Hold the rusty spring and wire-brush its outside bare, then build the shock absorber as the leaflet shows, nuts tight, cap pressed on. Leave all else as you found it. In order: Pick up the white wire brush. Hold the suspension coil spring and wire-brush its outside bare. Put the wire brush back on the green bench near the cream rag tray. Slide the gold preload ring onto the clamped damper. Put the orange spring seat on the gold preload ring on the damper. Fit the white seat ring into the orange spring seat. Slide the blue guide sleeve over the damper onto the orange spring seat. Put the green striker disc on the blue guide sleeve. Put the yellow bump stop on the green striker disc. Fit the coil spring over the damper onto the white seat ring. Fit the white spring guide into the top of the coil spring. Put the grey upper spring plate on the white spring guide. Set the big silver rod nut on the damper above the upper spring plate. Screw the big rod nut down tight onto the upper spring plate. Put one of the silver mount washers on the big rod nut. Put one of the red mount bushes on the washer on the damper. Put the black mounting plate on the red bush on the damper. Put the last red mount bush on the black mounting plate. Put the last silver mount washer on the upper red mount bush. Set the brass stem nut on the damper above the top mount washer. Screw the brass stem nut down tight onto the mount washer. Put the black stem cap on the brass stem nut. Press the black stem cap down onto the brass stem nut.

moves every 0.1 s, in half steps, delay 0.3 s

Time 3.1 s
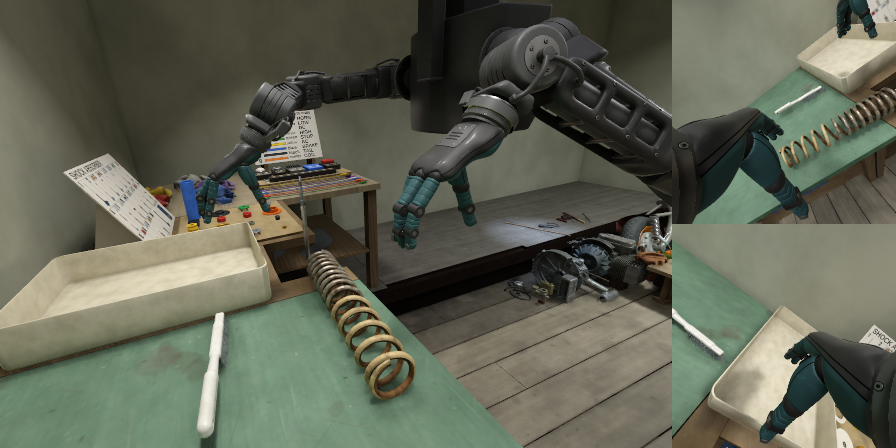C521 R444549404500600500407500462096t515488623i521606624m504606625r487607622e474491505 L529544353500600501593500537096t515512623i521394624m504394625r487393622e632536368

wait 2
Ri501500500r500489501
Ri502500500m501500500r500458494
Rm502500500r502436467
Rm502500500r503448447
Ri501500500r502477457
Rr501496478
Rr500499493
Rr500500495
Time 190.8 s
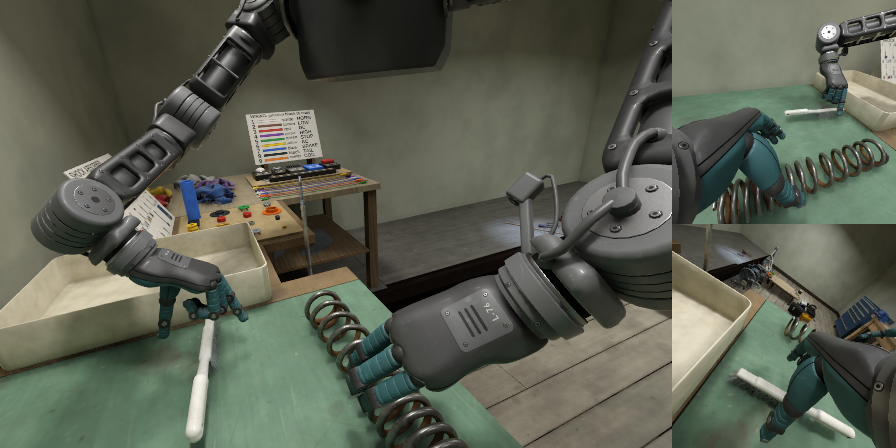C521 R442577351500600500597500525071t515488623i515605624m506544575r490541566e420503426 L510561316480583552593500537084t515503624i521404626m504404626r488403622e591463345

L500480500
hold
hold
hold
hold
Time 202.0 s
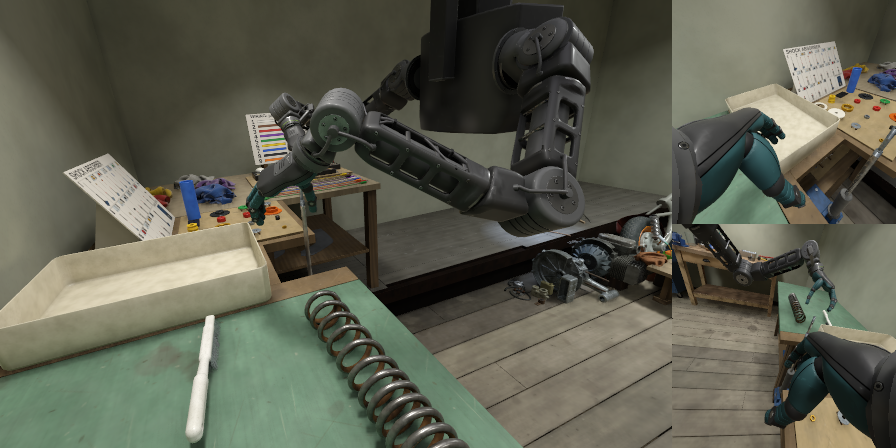C521 R477545498534594502505500400048t515504625i515590625m506544575r490540566e507525590 L470547398498587550600500504084t515503624i521404626m504404626r488403622e577545375

R497502500500502500500
R490506501499506499500
R477510503499514499500
R459516504497526497500
R441524505494538494500
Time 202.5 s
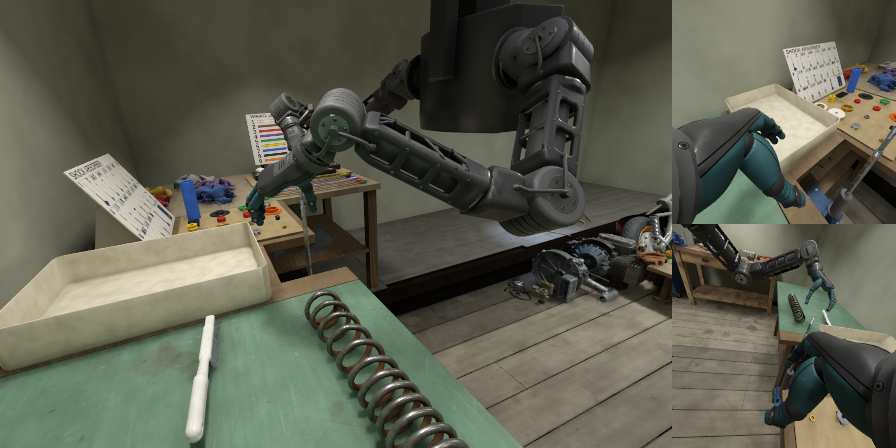C521 R476546498535594500503499400048t515504625i515590625m506544575r490540566e508525590 L470548397498587550600500504084t515503624i521404626m504404626r488403622e577545375

R425530506492548494500
R416534506490556493500
R412536508490558493500
R412538508493560493500
R412536508493560493500
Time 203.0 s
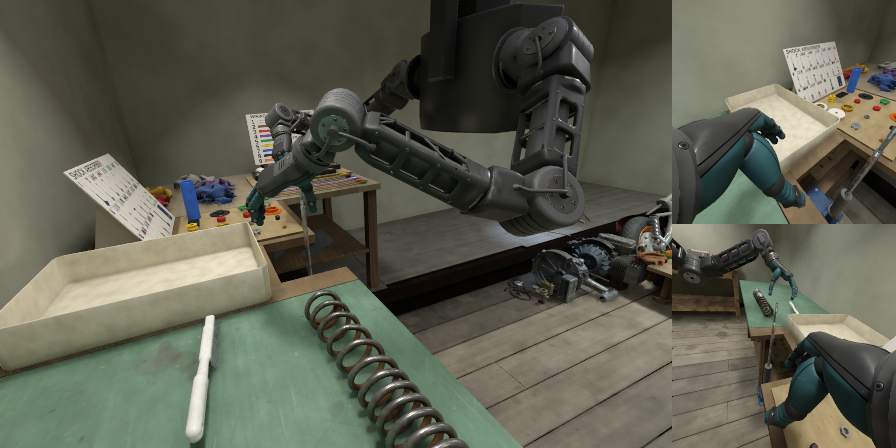C521 R459552499537591482466495406048t515504625i515590625m506544575r490540566e511527592 L470548398498587550600500504084t515503624i521404626m504404626r488403622e577545375

R411536506492560494500
R412536505490560493500
R415536505490558493500
R414536503492558494500
R414536503492560494500
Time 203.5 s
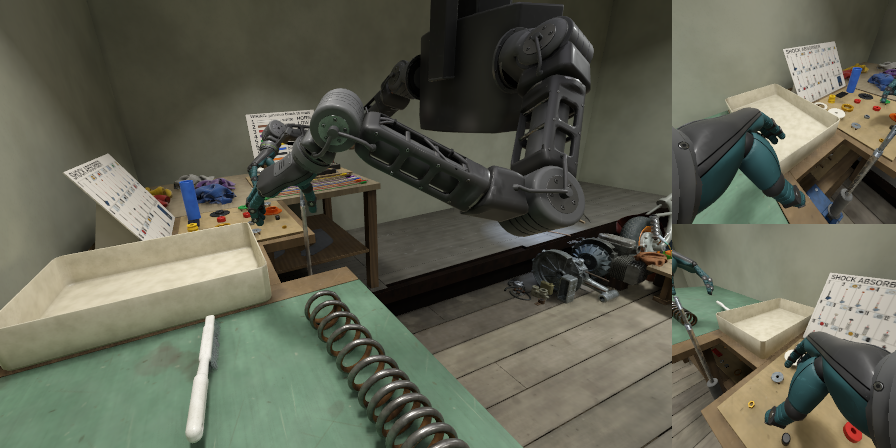C521 R437561500528587459425493435048t515504625i515590625m506544575r490540566e513530590 L470548398498587550600500504084t515503624i521404626m504404626r488403622e577545375

R414536503492560494500
R417534503493558493500
R426530502493552493500
R438524499493544496500
R458518500496530499500
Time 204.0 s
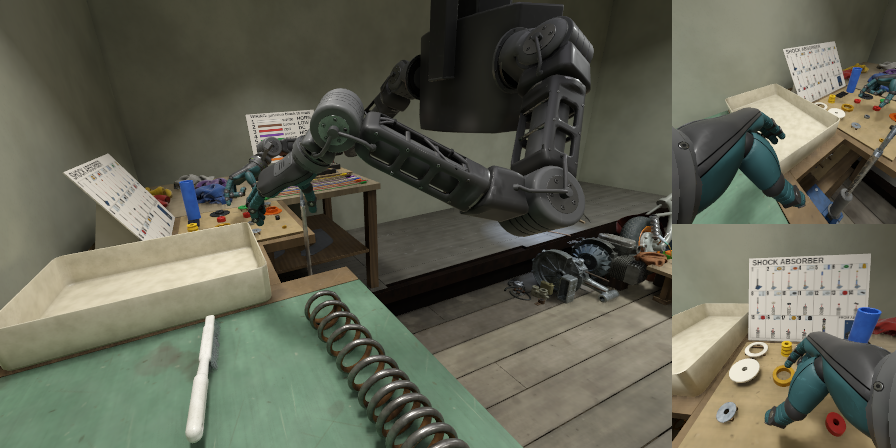C521 R411571501505581441401497489048t515504625i515590625m506544575r490540566e510538580 L471548398498587550600500504084t515503624i521404626m504404626r488403622e577545375

R476510498499518499500
R489504500
R496500499500504500500
R500500500
hold
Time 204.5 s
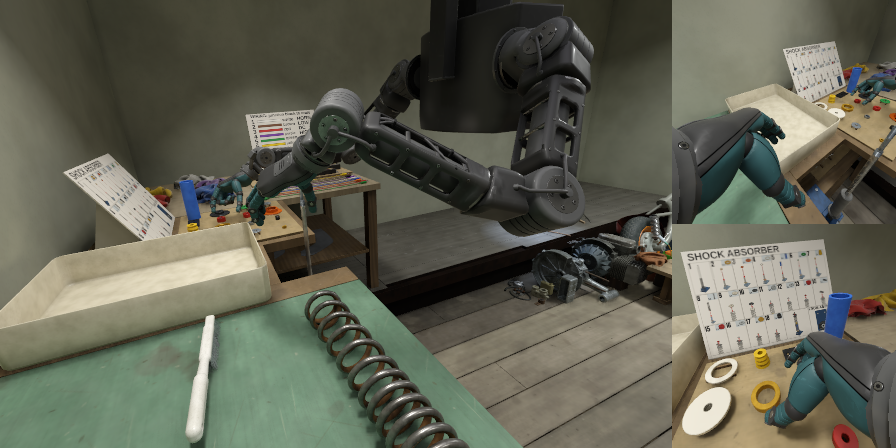C521 R400576501492579439401500513048t515504625i515590625m506544575r490540566e508542571 L470548398498587550600500504084t515503624i521404626m504404626r488403622e577545375

R500502497
R499506490
R499512482
R500520469
R499526462
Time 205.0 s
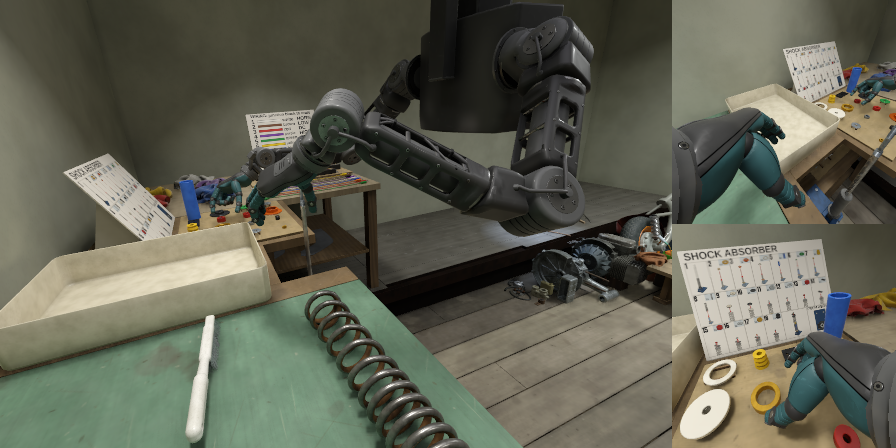C521 R400576500492579439401500514048t515504625i515590625m506544575r490540566e508543571 L470548398498587550600500504084t515503624i521404626m504404626r488403622e577545375

R498526469
R499528482
R500528492
R501526499
R500522500
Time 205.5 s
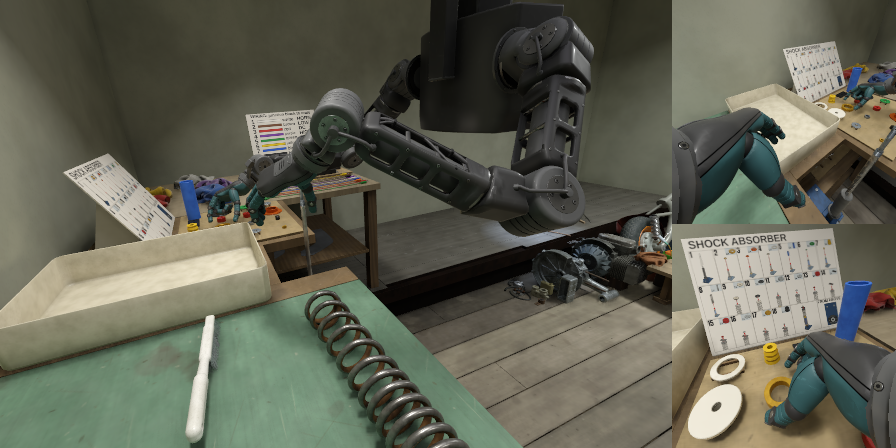C521 R400583493492579439401500514048t515504625i515590625m506544575r490540566e507545564 L470548397498587550600500504084t515503624i521404626m504404626r488403622e577545375

R500520500
hold
hold
hold
R501504499
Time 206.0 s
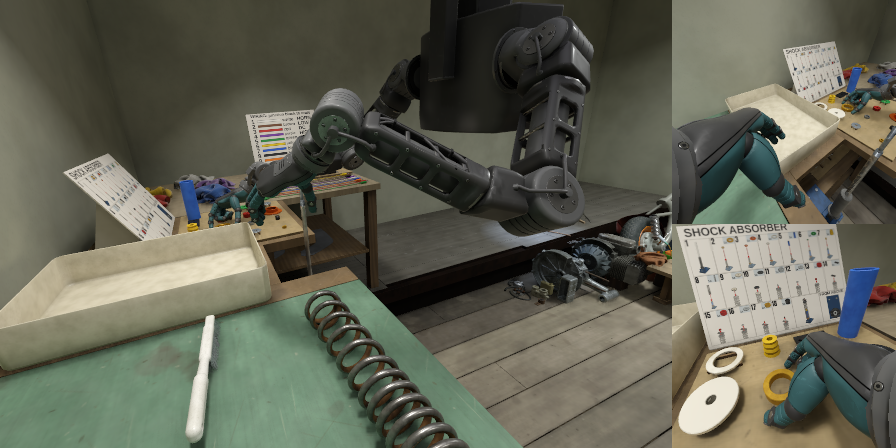C521 R399587493491578438401500514049t516503625i515589625m506544575r490540566e508546563 L470548398498587550600500504084t515503624i521404626m504404626r488403622e577545375

R501500499t499504499i500494500
Rt499504500
R501500499t499504500
Rt499505500i499494500
Ri500495500
Ri500495500
Rt500504500i500495500
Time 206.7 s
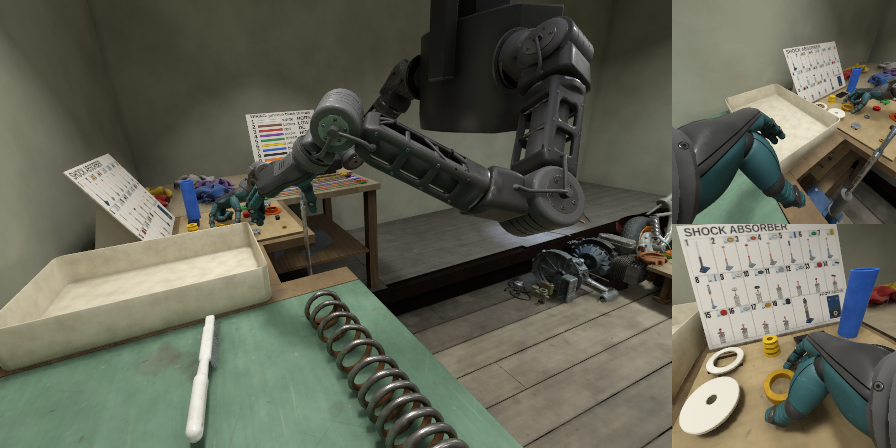C521 R400587493492579439401500514041t516507624i515583625m506544575r490540566e508546563 L470548398498587550600500504084t515503624i521404626m504404626r488403622e577545375

Rt500505500i500495500
Ri500495500
Rt500502500i500498500
Rt500508500i501491499m500500498r500500498
Rt500515499i501485498m500500497r500500497
R500500500t501518498i502483497m500500497
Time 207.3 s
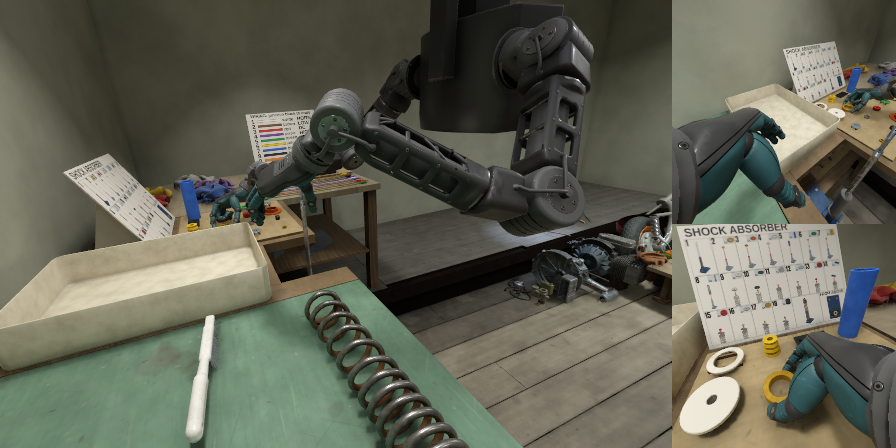C521 R400587493491579439401500514034t516511624i515577625m506544574r490541566e508546563 L470548398498587550600500504084t515503624i521404626m504404626r488403622e577545375

R500488500t500520497i501482496m500500497r500500497
R501472499m500500497r500500497
R509452494m500500497
R520438486m500500497r500500497
R541436474
R558438460i503482497m500500497r500501497e514504517
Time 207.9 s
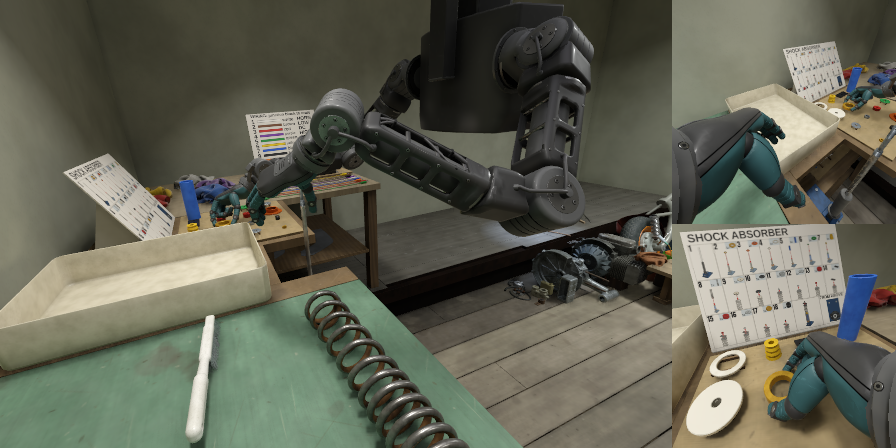C521 R400581492491578439401500514032t515513624i514576625m506544569r490541561e508545564 L470548398498587550600500504084t515503624i521404626m504404626r488403622e577545375

R568438453
R568438453500498500500m500500497r500501498
R568438453
R570440451m500501498r500501498
R570442451
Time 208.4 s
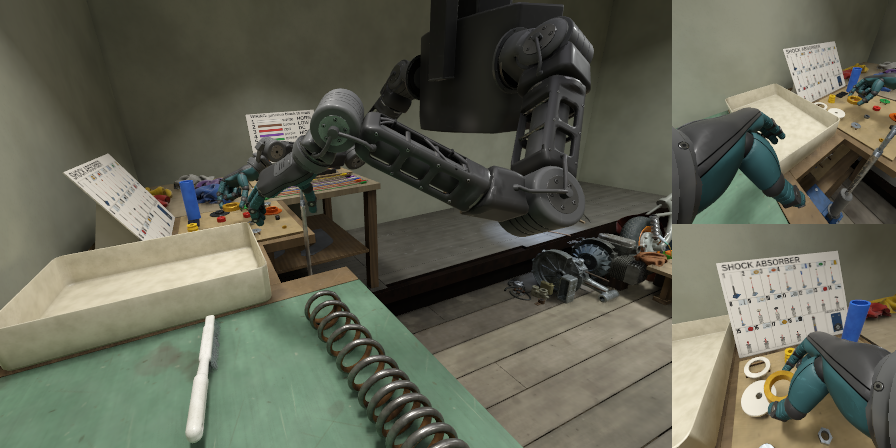C521 R414566483491579439401500514031t515513624i515576625m506544566r490541558e510546567 L471548398498587550600500504084t515503624i521404626m504404626r488403622e577545375

R570442451
R570442451
R571442450
R574446450t502518497m500500499r500501500
R574448450e485500462
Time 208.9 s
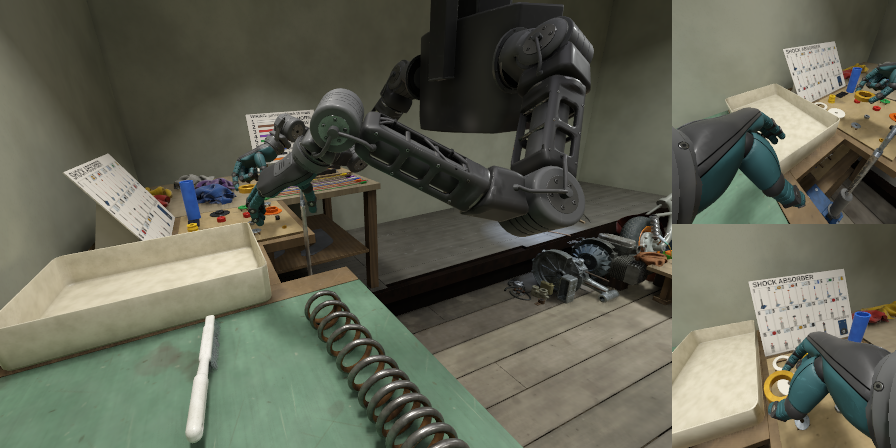C521 R433549470491579439401500514032t515513624i515576625m506545563r490543556e512549564 L471548398498587550600500504084t515503624i521404626m504404626r488403622e577545375

R574450447
R574454447
R578462446
R581472446
R573490451
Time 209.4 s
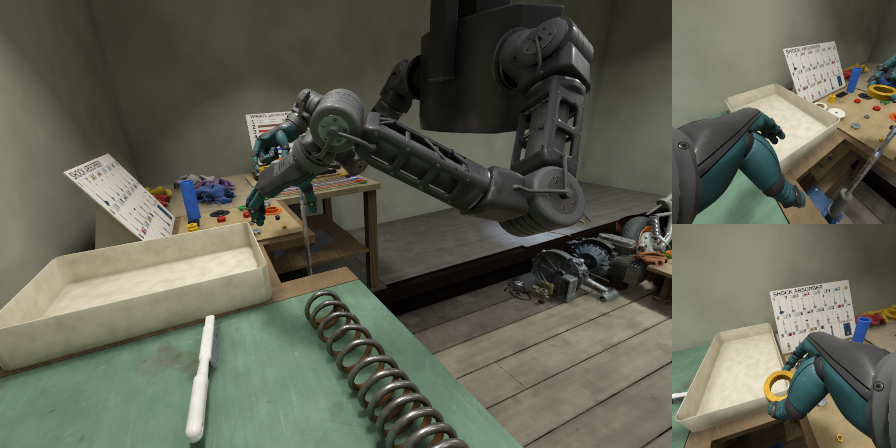C521 R455534455491578439401500514032t515513624i515576625m506545562r490543556e509550551 L470548398498587550600500504084t515503624i521404626m504404626r488403622e577545375

R558510460
R537522475e510506490
R517526489
R503518497
hold
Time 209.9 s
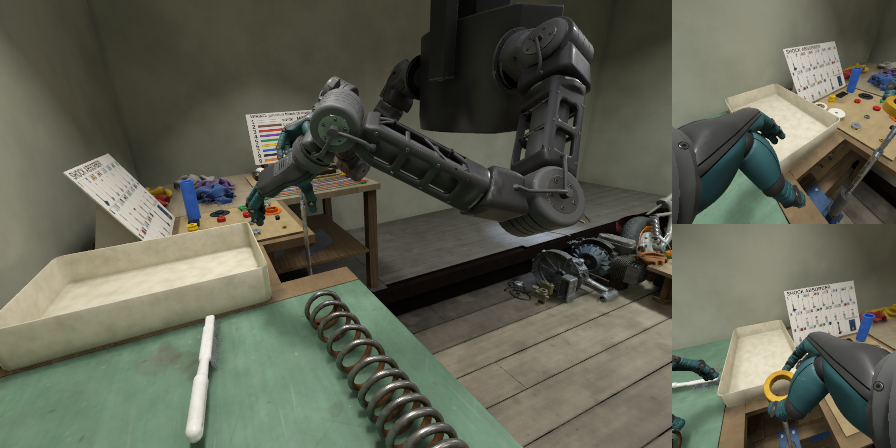C521 R472533443492578439401500514032t515513624i515576625m506545562r490543556e510553540 L471548397498587550600500504084t515503624i521404626m504404626r488403622e577545375

hold
hold
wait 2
R497512503
R496528504
R499552504
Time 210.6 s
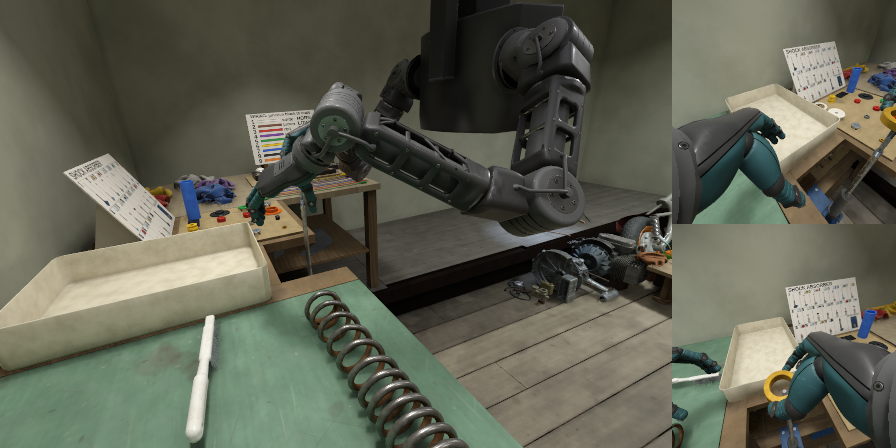C521 R472535443492579439401500514032t515513624i515576625m506545562r490543556e511553541 L470548398498587550600500504084t515503624i521404626m504404626r488403622e577545375

R501572501
R500592500e534516540
R500604500e534514540
R499608501e534512537
R501608501e534512529
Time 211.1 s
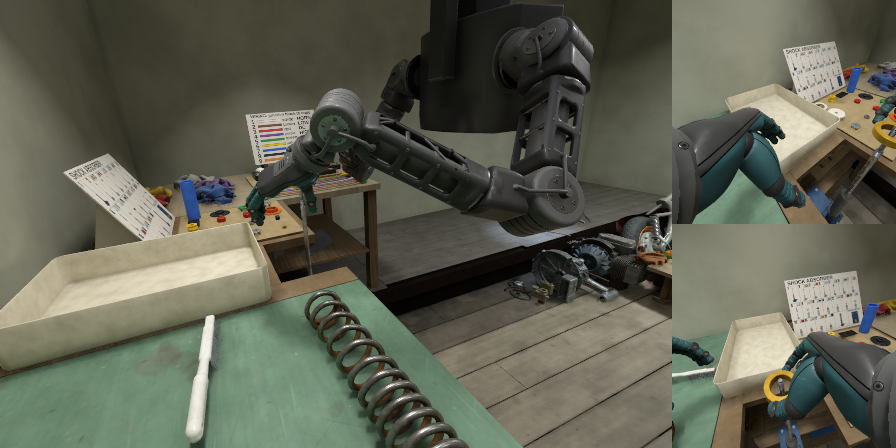C521 R472548443492579439401500514032t515513624i515576625m506545562r490543556e518556548 L471548398498587550600500504084t515503624i521404626m504404626r488403622e577545375

R500608500e532510522
R500608500e530510516
R500608500e527508510
R501606501t502518498e525510503
R501598501e523508497
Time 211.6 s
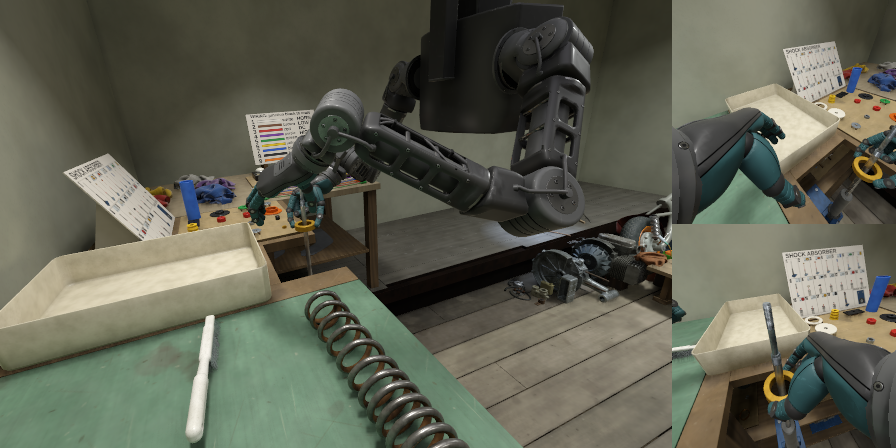C521 R472577443492579439401500513032t515513624i515576625m506545562r490543556e526559556 L471548398498587550600500504084t515503624i521404626m504404626r488403622e577545375

R500586500e518508493
R500560500e511506492
R500536500
R500516500
hold
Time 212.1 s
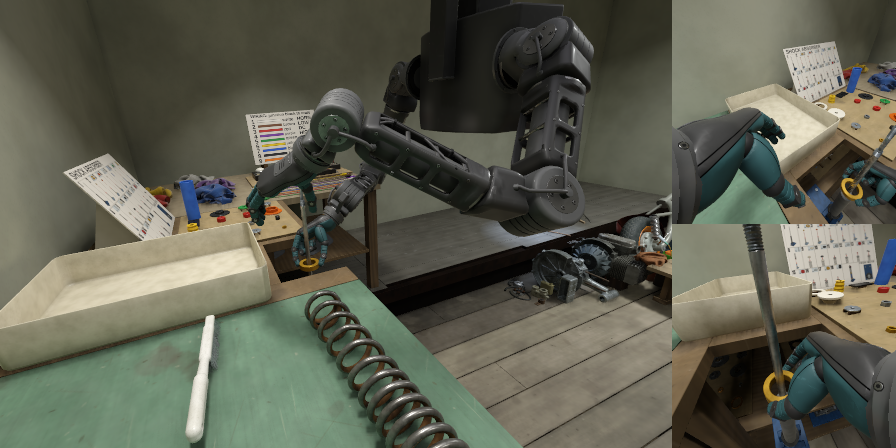C521 R472603443492579439401500513032t516513624i515576625m506545562r490543556e532562555 L471548398498587550600500504084t515503624i521404626m504404626r488403622e577545375

hold
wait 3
R499498499
hold
hold
hold
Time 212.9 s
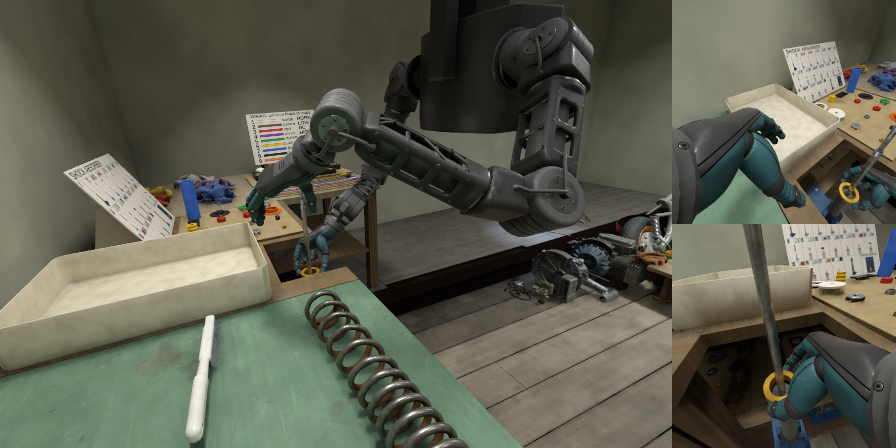C521 R472607443492579439401500514032t516513624i515576625m506545562r490543556e532562555 L471548398498587550600500504084t515503624i521404626m504404626r488403622e577545375

R499508501
R499518501
R500530500
R500540500
R500562500
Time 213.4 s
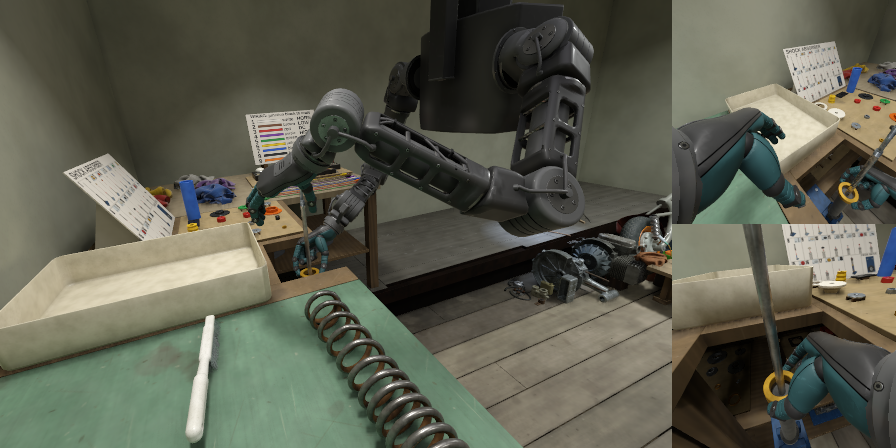C521 R472608443492578439401500513032t516513624i515576625m506545562r490543556e533562554 L470548398498587550600500504084t515503624i521404626m504404626r488403622e577545375

R500584500e510506479
R500598500e510508468
R499604501e513508459
R500604500e515508449
R499598499e512506444
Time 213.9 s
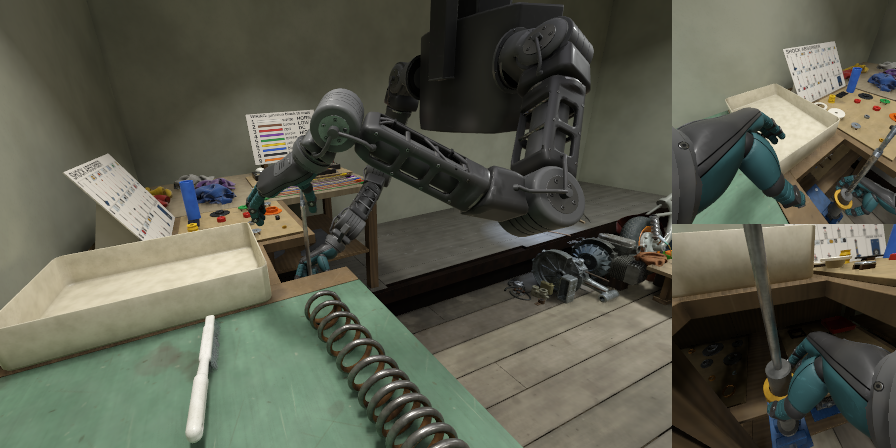C521 R472627443492579439401500513032t516513624i515576625m506545562r490543556e535564549 L470548398498587550600500504084t515503624i521404626m504404626r488403622e577545375

R500576500e508504451
R499554501e503500460
R499536501
R500524500
R500512500
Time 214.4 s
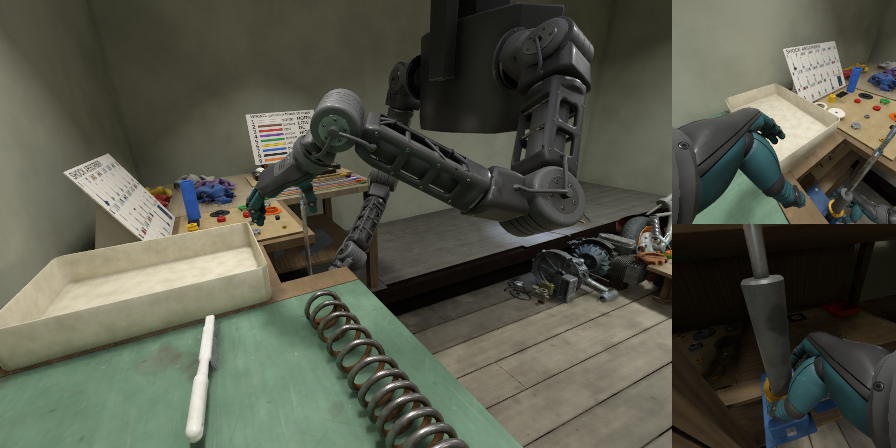C521 R472649443492578438401500513032t516513624i515576625m506545562r490543556e538565538 L471548397498587550600500504084t515503624i521404626m504404626r488403622e577545375

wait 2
Rt501514499i501487498
Rt500505500i500495500
Rt500499500i500501500
Rt500497500i500503500
Rt500495500i500505500
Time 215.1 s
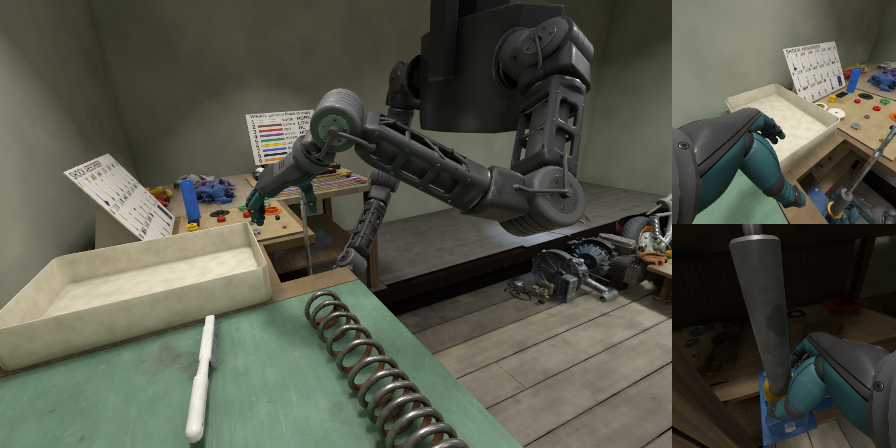C521 R472653443492579439401500513035t516511625i515577626m506545562r490543556e538565533 L470548398498587550600500504084t515503624i521404626m504404626r488403622e577545375

Rt499491500i500512500m500499505r500498504
Rt499495500i500510500m500499506r500497506
Rt499498500i500506500m500501507r500497507
R500498500t500501500m500500506r500499506
R500488506m500500505r500500504
R503472511t500501500i500499500m500499504
R503452517r500500501
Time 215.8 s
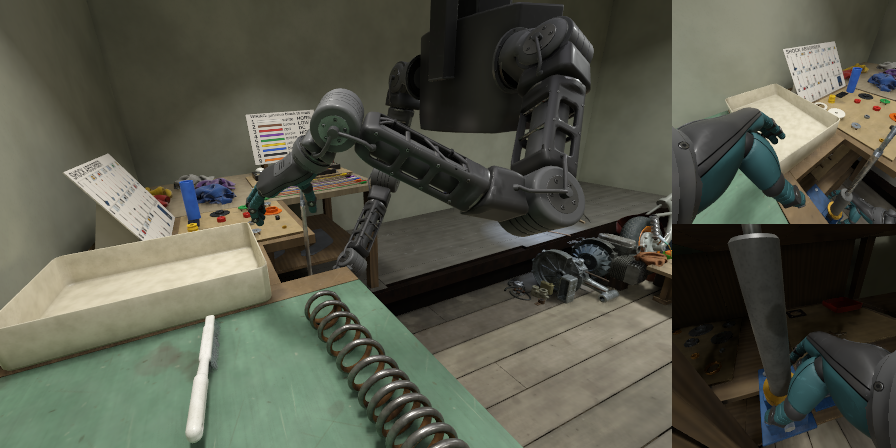C521 R472653443492579439401500514047t515504625i515588626m506544569r490540562e538565533 L470548398498587550600500504084t515503624i521404626m504404626r488403622e577545375

R503432517500502500500r500500501
R503412511500508500500e499498559
R506394503500512500500e502496548
R506384500500516500500e508498534
R504378499500518500500e508498520
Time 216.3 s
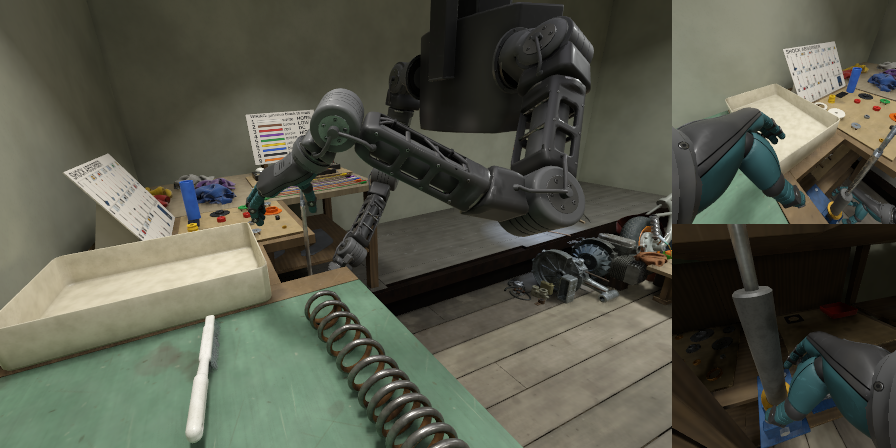C521 R472641447491579439401500515045t515505625i515588626m506544574r490540566e539565547 L470548398498587550600500504084t515503624i521404626m504404626r488403622e577545375

R504376496500518500500e507500507
R503376497500518500500e507502496
R503378497500518500500e506504486
R503378497500518500500e502504476
R506378500499518501500e500504469
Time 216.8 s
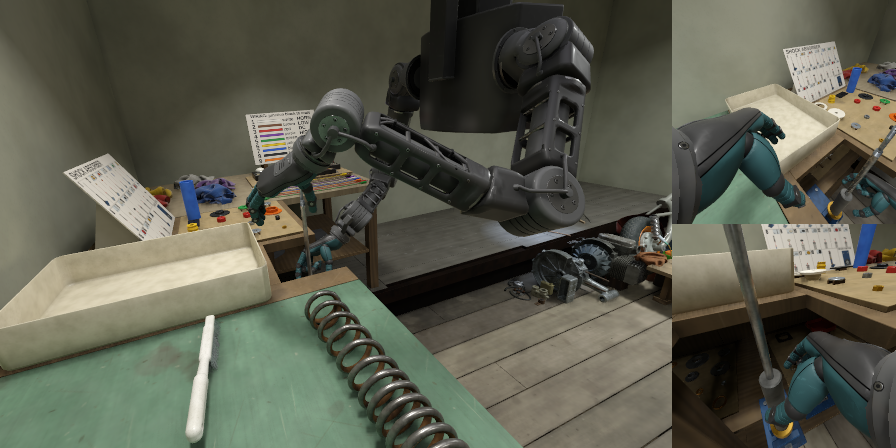C521 R473609447482579441405500530045t515505625i515588626m506544574r490540566e541565551 L470548398498587550600500504084t515503624i521404626m504404626r488403622e577545375

R508382509499516501500e500504472
R514404534500510500500e503500500
R515432564t500503500i500498500e507496538
R493468590501498501500i500497500e505488579
R466492606500492500500i500498500e497476606
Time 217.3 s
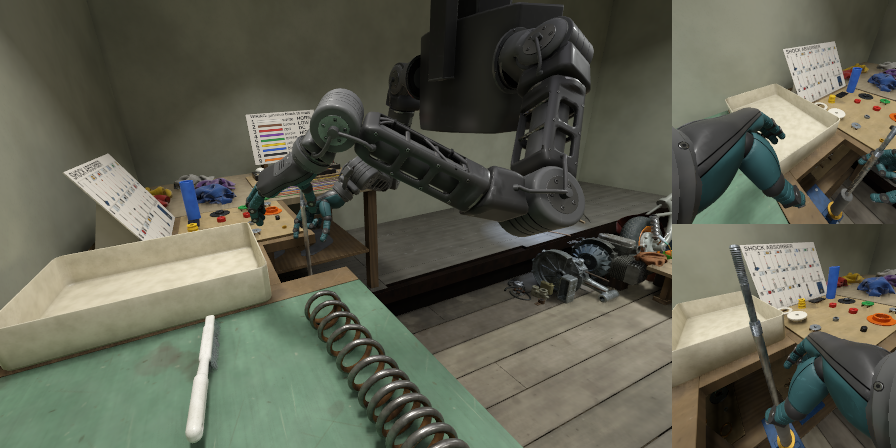C521 R474576449472578444411500545045t515505625i515588626m506544574r490540566e542566547 L470548397498587550600500504084t515503624i521404626m504404626r488403622e577545375

R448504610500488500500t500505500i500495500r500500499e492462620
R441506611500486500500t500499500i500501500r500499500e489450620
R441508611500486500500t500506500i500494500m500500499r500500499e492438617
R441508611500488500500t500498500i500502500m500500501r500500501e493428610
R439508610500488500500t500499500e492418603
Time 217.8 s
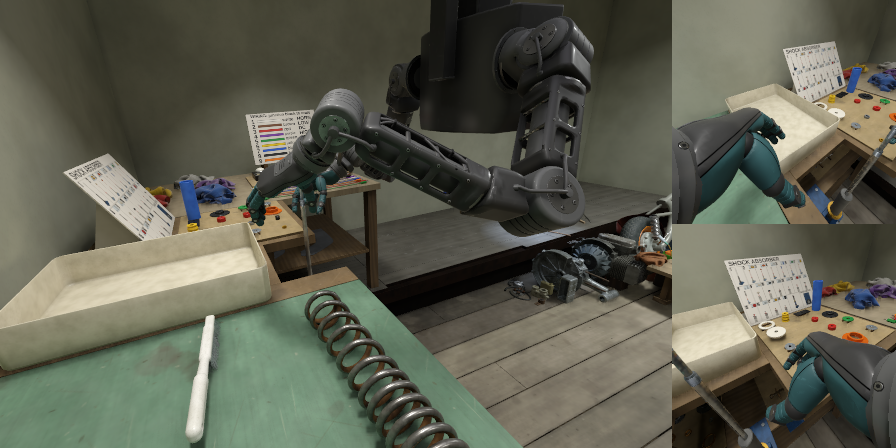C521 R470570472475579444409500541040t515509625i515585626m506544574r490540566e541561568 L471548398498587550600500504084t515503624i521404626m504404626r488403622e577545375

R439508610500488500500m500500501e492410595
R441508611500488500500e493404585
R442508610500488500500e491400573
R442508610500488500500e484396561
R441508608500488500500e478392549
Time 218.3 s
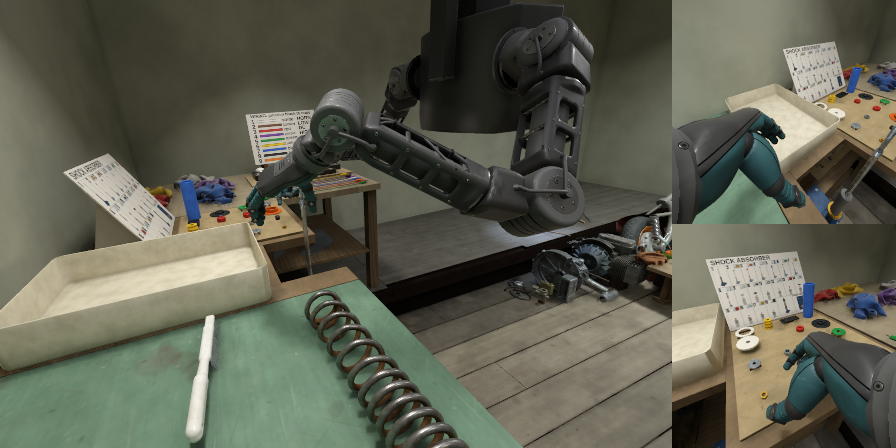C521 R452572504483579441404500528040t515509625i515585626m506544575r490540566e539535602 L470548398498587550600500504084t515503624i521404626m504404626r488403622e577545375

R445506601500488500500e470394535
R451504590500490500500e463400522
R464504563500494500500e467428510
R478502538500496500500e477452503
R491502517e489478500
